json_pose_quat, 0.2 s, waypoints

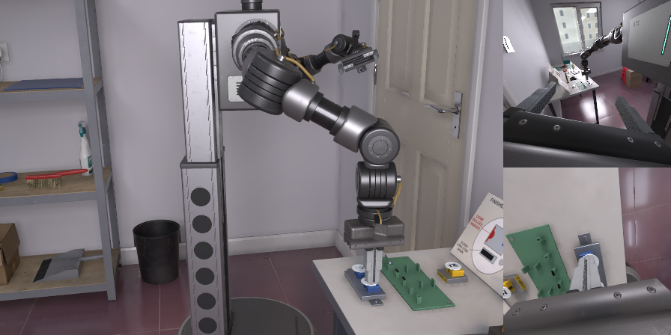R 317 -668 43, 0 -1 -100, -98 -20 0, 3. L 395 202 379, -13 -99 -7, -92 15 -36, 110. Base. Camera 135 -1702 588, -6 96 -29, 100 5 -3
{"right": {"position": [0.317, -0.668, 0.043], "rotation": [0.002, 0.775, -0.632, 0.004], "gripper": 0.003}, "left": {"position": [0.395, 0.202, 0.379], "rotation": [0.422, 0.372, -0.630, 0.536], "gripper": 0.110}, "base": [0.000, 0.000, 0.000]}

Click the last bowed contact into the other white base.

{"right": {"position": [0.317, -0.669, 0.043], "gripper": 0.017}}
